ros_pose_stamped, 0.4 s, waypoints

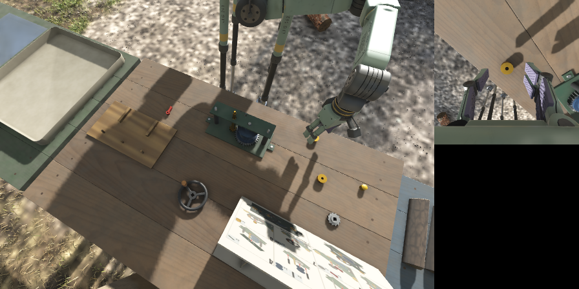R 581 340 873, 0 0 -100, 61 -80 0, 70. Base. Camera 989 116 1496, -39 -14 -91, -29 96 -2
pose: {position: {x: 0.5807, y: 0.3399, z: 0.8725}, orientation: {x: 0.948, y: 0.319, z: 0.002, w: 0.001}}
gripper: {position: 0.0704}
base: {forward: 0.0000, left: 0.0000, turn_left: 0.000}

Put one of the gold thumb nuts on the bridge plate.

pose: {position: {x: 0.5814, y: 0.3387, z: 0.8429}, orientation: {x: 0.949, y: 0.315, z: 0.002, w: 0.000}}
gripper: {position: 0.0504}
base: {forward: -0.0001, left: 0.0000, turn_left: 0.000}
